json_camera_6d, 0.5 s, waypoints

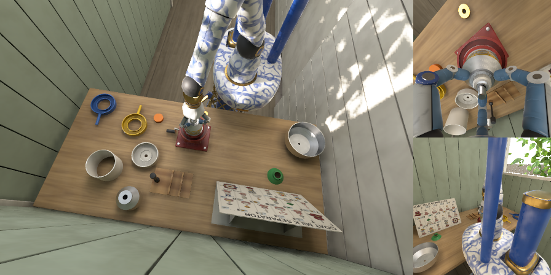R -59 -75 852, -6 38 92, 25 90 -36, 47, tips 0 -32 133, 27 15 133, -27 16 132. Base. Camera 942, 6 -39 -92
{"arm": {"position": [-0.059, -0.075, 0.852], "rotation": [0.968, -0.206, 0.147, 0.246, 0.901, -0.357], "gripper": 0.047, "thumb": [0.000, -0.032, 0.133], "index": [0.027, 0.015, 0.133], "middle": [-0.027, 0.016, 0.132]}, "base": [0.000, 0.000, 0.000]}

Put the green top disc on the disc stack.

{"arm": {"position": [-0.040, -0.104, 0.765], "rotation": [0.968, -0.206, 0.147, 0.246, 0.901, -0.357], "gripper": 0.048, "thumb": [0.000, -0.032, 0.133], "index": [0.028, 0.016, 0.133], "middle": [-0.028, 0.016, 0.133]}, "base": [0.000, 0.000, 0.000]}
